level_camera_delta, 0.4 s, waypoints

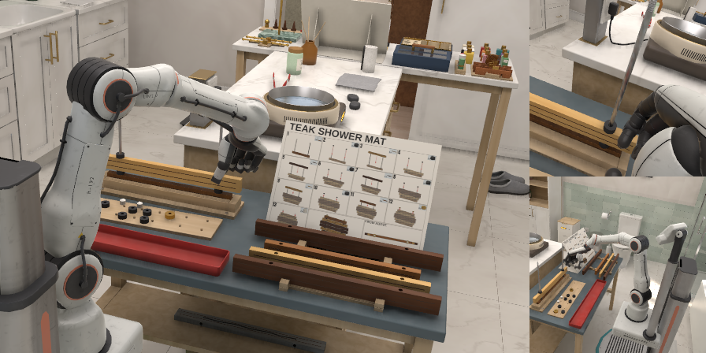R -64 725 1594, -32 94 10, 28 -1 96, 16, tips 24 40 155, 24 94 156, 9 61 105, -14 57 94, -30 56 84. Base. Camera 856, 3 41 91, 100 -7 0

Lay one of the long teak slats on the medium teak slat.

R535497439499499500499t500500499i500499500m500500500r500500500l500500500 B500500500
